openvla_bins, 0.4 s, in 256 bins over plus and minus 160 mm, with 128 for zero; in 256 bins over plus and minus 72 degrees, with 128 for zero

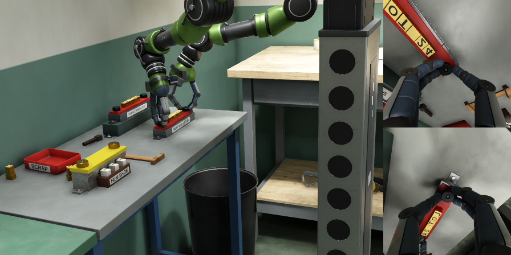R -22 -73 1813, 7 95 29, 99 -11 12, 18, tips 0 -18 145, 12 17 146, -12 17 146. L -94 -21 1661, 7 95 29, 39 25 -89, 18, tips 0 18 145, 12 -15 146, -12 -19 147. Base. Camera 519, -6 -95 -30

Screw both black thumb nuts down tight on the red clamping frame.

128 128 127 123 54 106 48 128 126 128 128 130 128 128 130 128 128 127 129 124 59 106 48 128 131 128 128 126 129 128 126 128 128 128 128
